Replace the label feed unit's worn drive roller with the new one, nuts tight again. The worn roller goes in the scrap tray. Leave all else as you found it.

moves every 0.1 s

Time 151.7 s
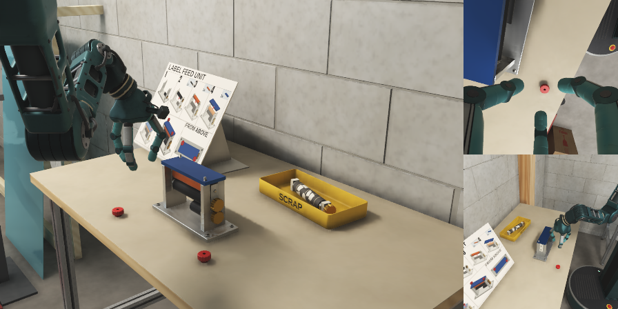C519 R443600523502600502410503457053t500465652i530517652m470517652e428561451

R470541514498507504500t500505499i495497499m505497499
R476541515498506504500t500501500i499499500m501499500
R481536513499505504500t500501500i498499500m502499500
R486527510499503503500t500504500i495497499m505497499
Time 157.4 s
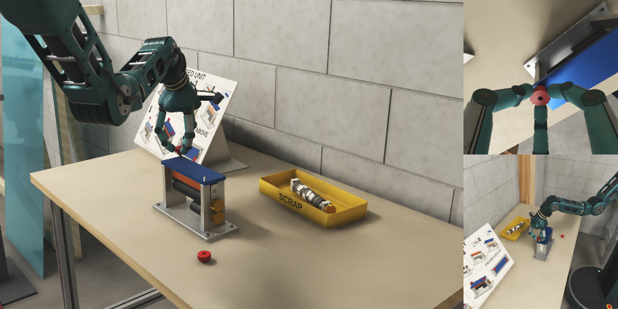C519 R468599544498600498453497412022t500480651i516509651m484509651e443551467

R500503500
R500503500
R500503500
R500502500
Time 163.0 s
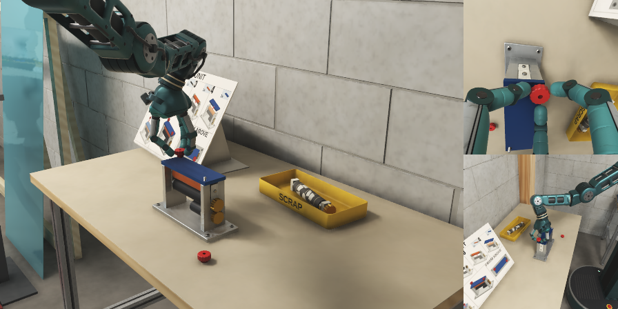C519 R468600544516598507590482539031t500476651i521512652m479512652e453530485

R500500500499440500500t500499501i502501501
R500500500499440500500t500499501
R501499500500440500500
R501499499500440500500t500499500
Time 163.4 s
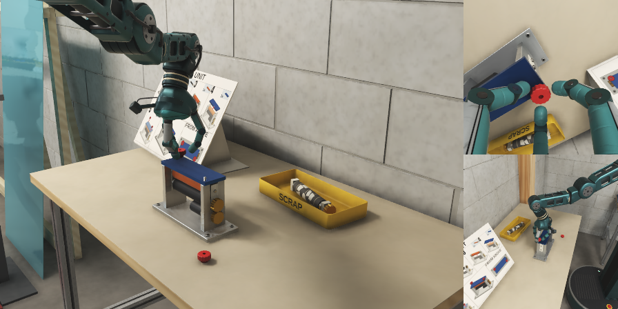C519 R468600544505598517527482595034t500475652i522513653m478513652e451524489

R500499499499440500500
R500500500500440499500
R500501501500440499500
R500501501500440500500
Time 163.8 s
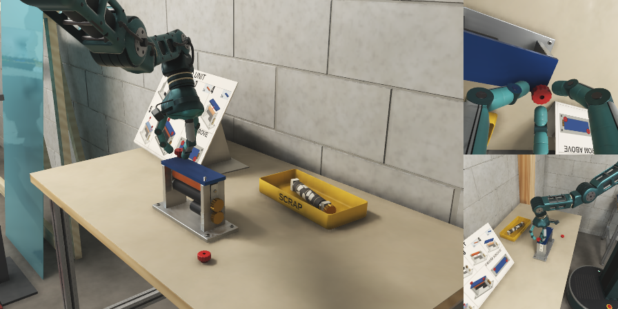C519 R468600544490598515444482581035t500474652i522513653m478513652e447530486

R501500501500440500500
R501500500500440499500
R500500501500440499500
R499501501500440500500
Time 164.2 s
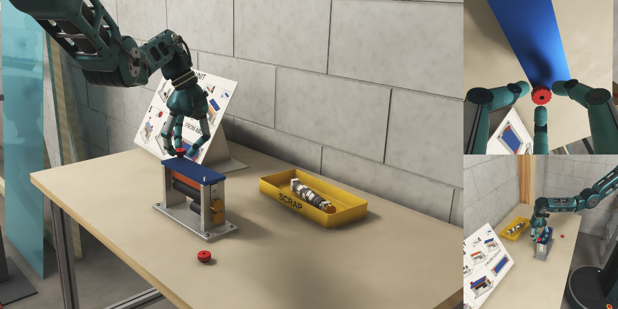C519 R468600544482598501402482509035t500474652i522513653m478513652e445538481

R499501501500440500500
R500502500501440500500
R500502500501440500500
R500501500501444500500
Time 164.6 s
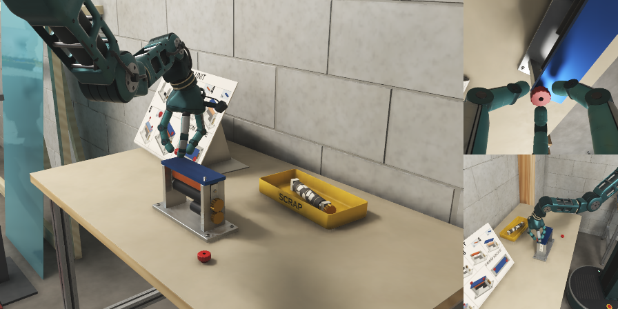C519 R468600544488598487431482430035t500474652i522513653m478513652e445543475

R500500501501465500500
R501501500500487500500
R501500499500498500500
R500500500
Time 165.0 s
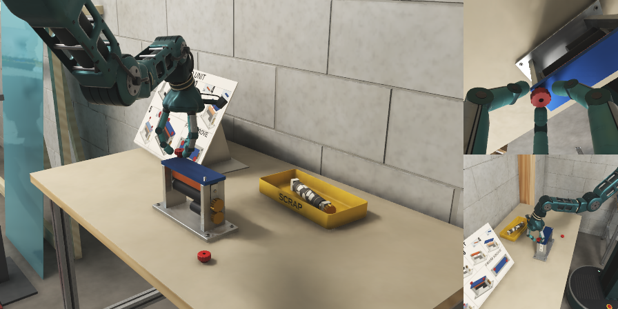C519 R468600544493599484457483412035t500474652i522513653m478513652e446544474

Rt500503500i497498500m501499501
Rt500505500i495497500m503498501
Rm504498500
Rt500505500i496497500m505497500
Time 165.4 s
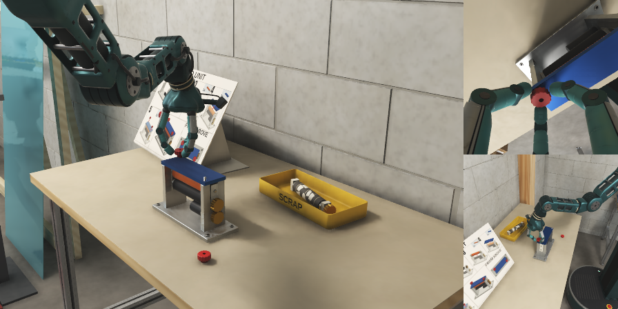C519 R468601544492599485456483412027t500478652i519511653m480511653e446544474

Rt500502499i496498498m504498498
Rt500505498i493496497m507496497
R500500500500502500500i492495496m508495496
R501499499500514500500
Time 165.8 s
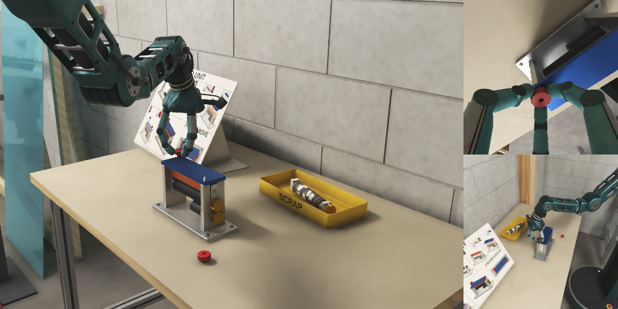C519 R468601544492599485453483413023t500480652i516510652m482510652e446544474

R501499499500528500500i493496497
R501500499500543500500t500504498
R501499499500553500500t500505498
R500499499500559500500i493496496m508495496
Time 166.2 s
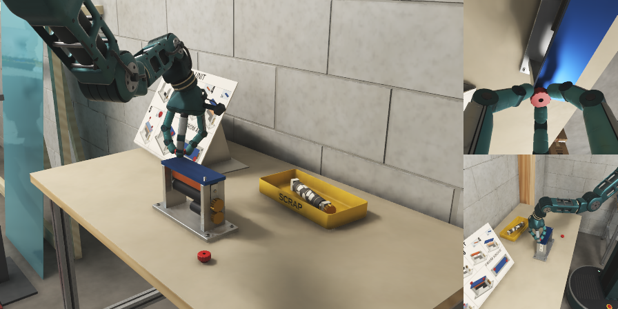C519 R468601544484598493410482460022t500481652i516509652m482510652e445543476

R500499499500560500500t500506498i492495496m509494496
R500499499500560500500t500507497i491495495m510494495
R500499499499560500500m510494495
R500499500499561500500m510494495
